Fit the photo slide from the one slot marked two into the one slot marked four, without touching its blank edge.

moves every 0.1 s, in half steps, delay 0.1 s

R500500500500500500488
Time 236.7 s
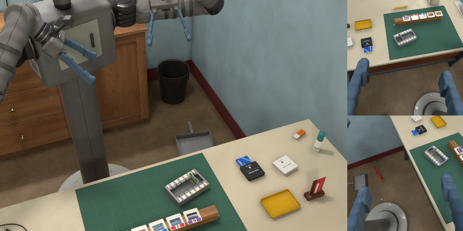C543 R439692505568573503510495401124e361697449 L501692543512573433401512495124e546696627

R506506498501502502500
R515516495502508504476
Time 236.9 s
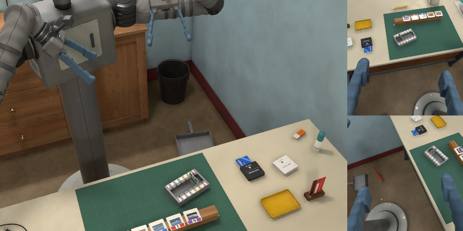C543 R439692505568573503510495401124e361697449 L501692543512573433401512495124e546696627

R538536488503518507500
R564558481505530511486
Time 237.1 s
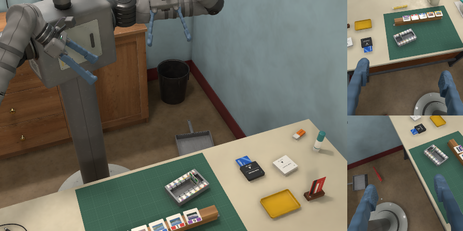C543 R441693505567574502508495400100e361697449 L501692543512573433401512495124e546696627

R582576473506538513500
R592586471505542515488
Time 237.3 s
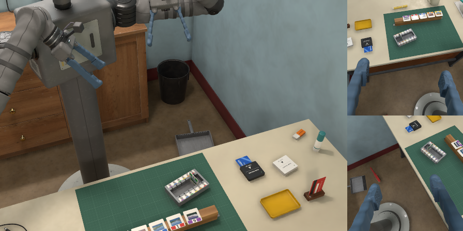C543 R446698503565576498500497400088e364697449 L501692543512573433401512495124e546696627

R595588468505544515500
R596590465505544515488
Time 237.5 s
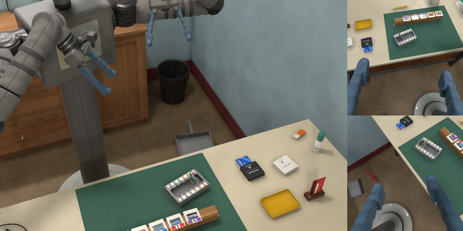C543 R454705501560579491488498401076e369697450 L501692543512573433401512495124e546696627

R599590462504544514500e573486517
R600588459504544514487e569470518
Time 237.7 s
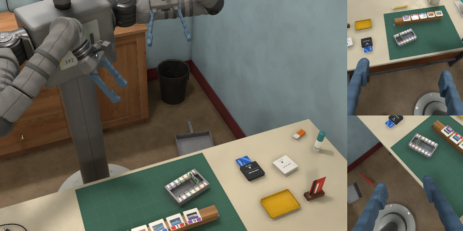C543 R462712498555582486476499403064e376697451 L501692543512573433401512495124e546696627

R601588456502544514500e568456521
R602588454501544513488e575462527
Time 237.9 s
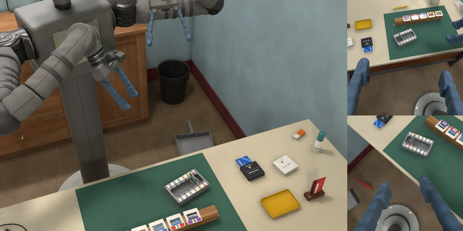C543 R470720495549585480464499407051e382695452 L501692543512573433401512495124e546696627

R601588452501542513500e577464532
R602586449502542510490e583478536
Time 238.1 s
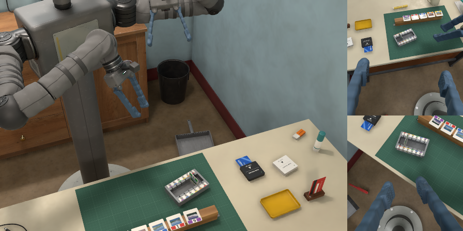C543 R479727491542587475453498412040e388691454 L501692543512573433401512495124e546696627

R603586447501540508500e585486541
R605586446501538506500e588500547
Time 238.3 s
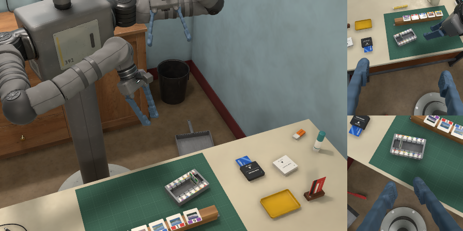C543 R487734487536589471443496418030e395689457 L501692543512573433401512495124e546696627

R604588444500536504500e589506551
R604590442499534503500e587518556
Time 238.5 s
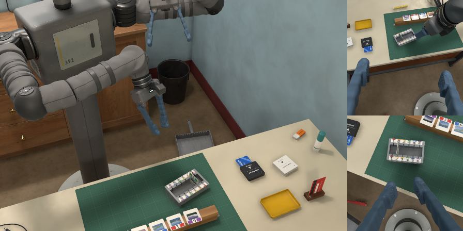C543 R496741483530590468434495425030e402688461 L501692543512573433401512495124e546696627

R601592441497532499500e583532556
R596594441498528496500e577540558
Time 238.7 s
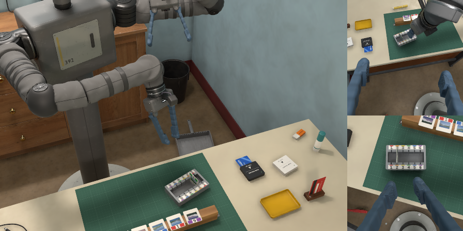C543 R504749478525590465427494431030e409689465 L501692543512573433401512495124e546696627

R586594443496522491500e561552550
R574594449496516486500e542558536
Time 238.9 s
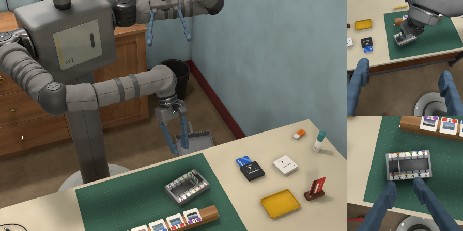C543 R512757473523590463422494438030e416692470 L501692543512573433401512495124e546696627

R555580461495508485500e522550521
R535562474495502485500e505536507
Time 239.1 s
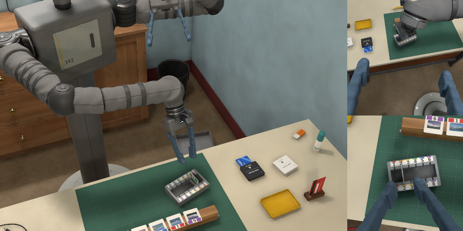C543 R518764469524589461419496441030e421697474 L501692543512573433401512495124e546696627

R520538487e497520497
R508520494499498492500e493510494
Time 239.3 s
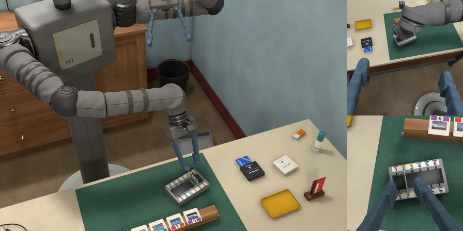C543 R520769467527587460419498442030e422700475 L501692543512573433401512495124e546696627

hold
hold
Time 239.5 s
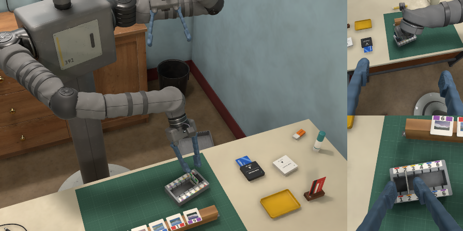C543 R521770466529587459419499441030e422701475 L501692543512573433401512495124e546696627

hold
R502504499
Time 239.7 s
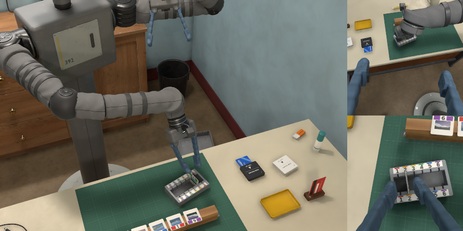C543 R521771466529587459419500441030e421701475 L501692543512573433401512495124e546696627

R502514495
R503528492
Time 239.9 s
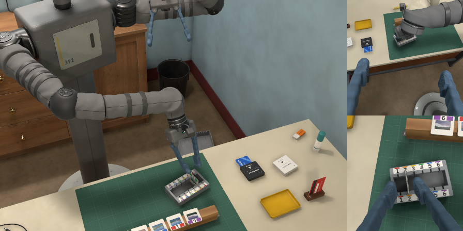C543 R521771466529587460419500441030e421701475 L501692543512573433401512495124e546696627

R504540489
R506546489500500500488
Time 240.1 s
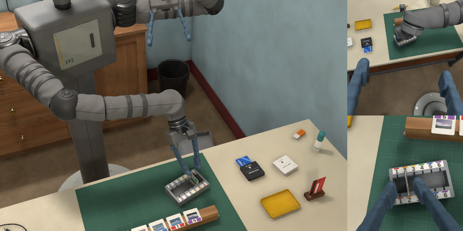C543 R521773466529587460419500441030e421703475 L501692543512573433401512495124e546696627

R506544489
R505536491500500500486
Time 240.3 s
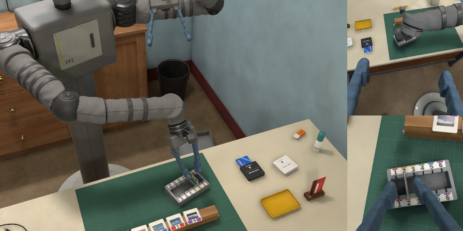C543 R522777465529587460419500441030e422705476 L501692543512573433401512495124e546696627

R504524494
R503516497
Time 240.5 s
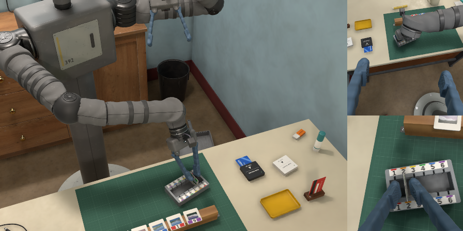C543 R522780464529587460419500441016e422707476 L501692543512573433401512495124e546696627

hold
hold
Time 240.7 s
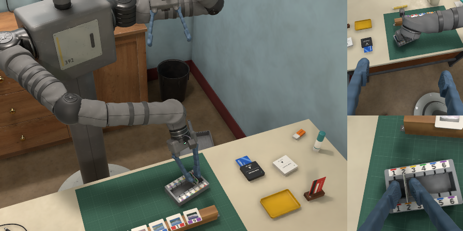C543 R522781463529587460419500441016e423708477 L501692543512573433401512495124e546696627

hold
R500500500500500500484
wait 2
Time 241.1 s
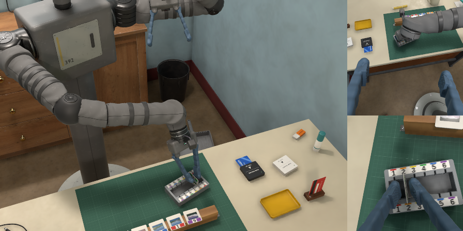C543 R522782463529587460419500441016e423709477 L501692543512573433401512495124e546696627

hold
hold
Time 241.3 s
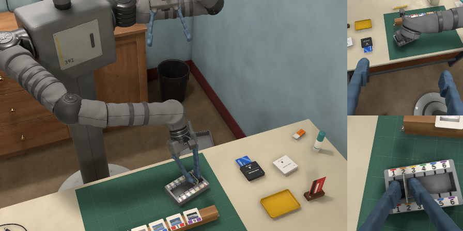C543 R522782463529587460419500441009e423709477 L501692543512573433401512495124e546696627

hold
hold
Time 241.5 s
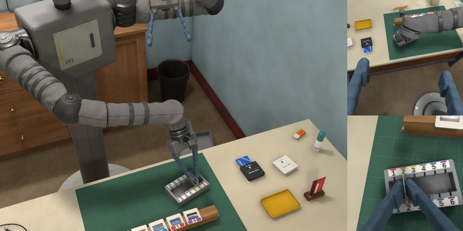C543 R522782463529587460419500441001e423709477 L501692543512573433401512495124e546696627

hold
R500492500
R500482500
R500470500
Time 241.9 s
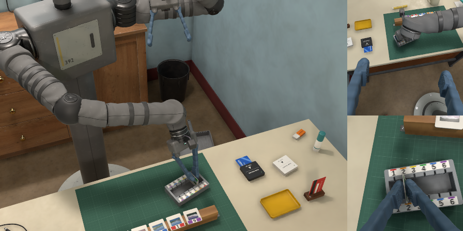C543 R522781463529587460419500441001e423708477 L501692543512573433401512495124e546696627

R500462500
R494464496
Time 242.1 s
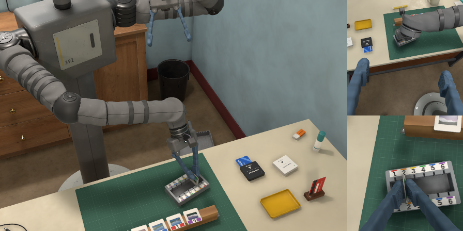C543 R522779463529587459419500441001e422707476 L501692543512573433401512495124e546696627

R485470491
R472480481
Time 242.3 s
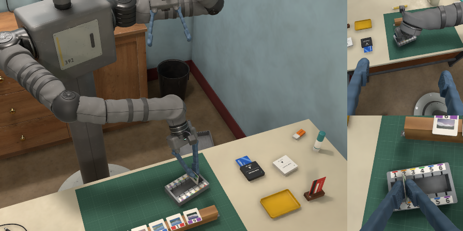C543 R522775463529587459419500441001e422705476 L501692543512573433401512495124e546696627

R462490473
R461500471
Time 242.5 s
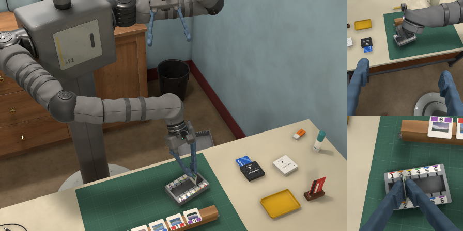C543 R520774462529587459419500441001e420704474 L501692543512573433401512495124e546696627

R467506473
R478510484
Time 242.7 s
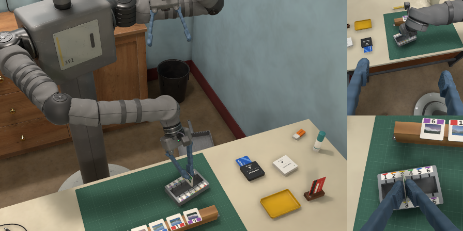C543 R516774459529587460419500441001e417703471 L501692543512573433401512495124e546696627

R488512492
hold
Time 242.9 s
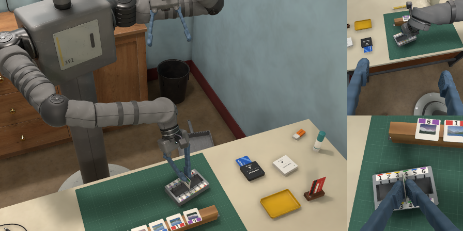C543 R515775458529587460419500441001e415703469 L501692543512573433401512495124e546696627

hold
hold
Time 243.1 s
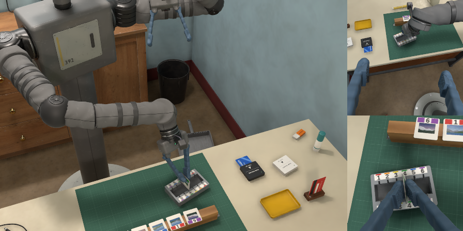C543 R514775458529587460419500441001e415704469 L501692543512573433401512495124e546696627

hold
R500504500
R502508499
R502512499
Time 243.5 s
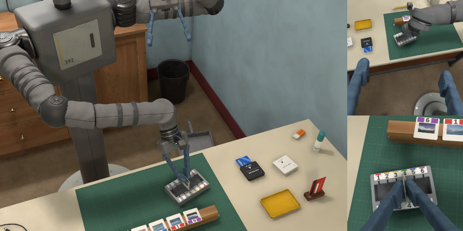C543 R514776458529587460419500441001e415704469 L501692543512573433401512495124e546696627

R500512500
R500516500
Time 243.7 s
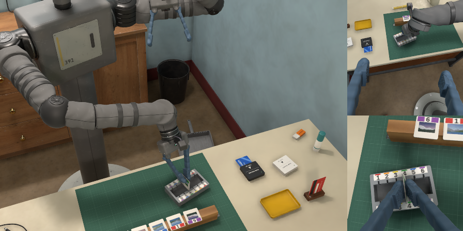C543 R514776458529587460419500441001e415704469 L501692543512573433401512495124e546696627

R500518500
R500522500
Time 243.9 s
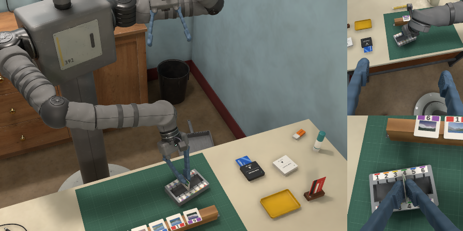C543 R514778458529587460419500441001e415705469 L501692543512573433401512495124e546696627

R500520500
R500518500
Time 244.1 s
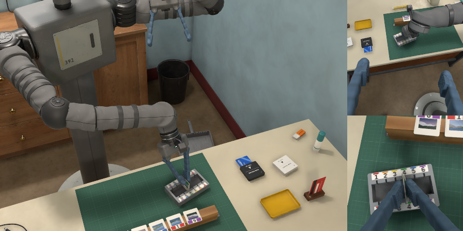C543 R514779458529587460419500441001e415706470 L501692543512573433401512495124e546696627

R500514500
hold
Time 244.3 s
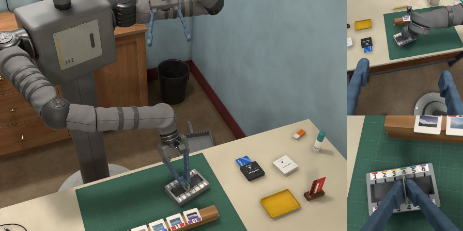C543 R514781458529587460419500441001e415707470 L501692543512573433401512495124e546696627

hold
R500502500
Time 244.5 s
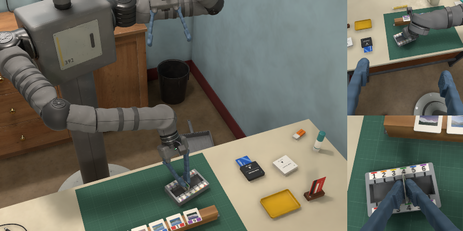C543 R514782458529587460419500441001e415708470 L501692543512573433401512495124e546696627

hold
hold
R500502500500500500514
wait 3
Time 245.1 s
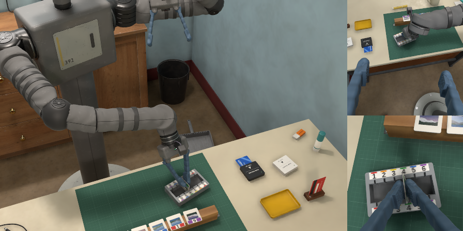C543 R514782458529587460419500441001e415708470 L501692543512573433401512495124e546696627

hold
hold
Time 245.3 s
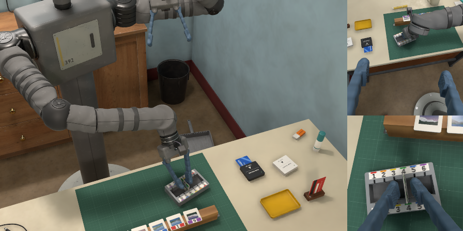C543 R514782458529587460419500441020e415708470 L501692543512573433401512495124e546696627

R498492501500500500525
R497478503
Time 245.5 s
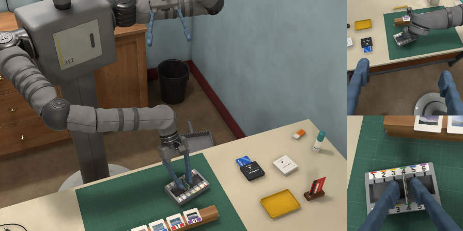C543 R514782458529587460419500441025e415708470 L501692543512573433401512495124e546696627

R493454509500500500540
R489428516500500500535
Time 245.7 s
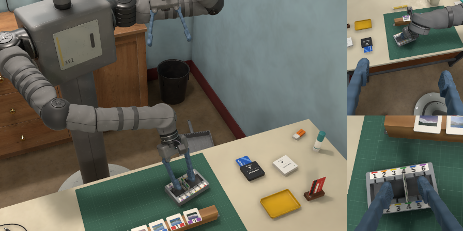C543 R514780458529587460419500441050e415707470 L501692543512573433401512495124e546696627

R485404520500500500540
R482388523500500500530
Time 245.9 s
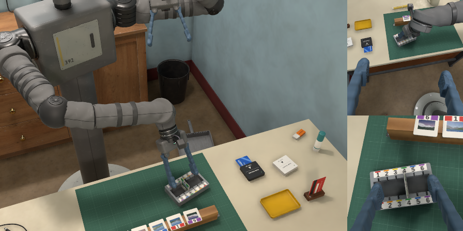C543 R513774459529587459419500441086e414704469 L501692543512573433401512495124e546696627

R482390525500500500528
R484402522
